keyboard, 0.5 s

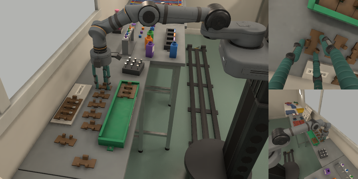R -158 703 1003, 0 100 0, 78 0 -63, 50. Base. Camera 721, 0 59 81, 100 0 0

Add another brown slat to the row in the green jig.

> d6 r45 s8 x6
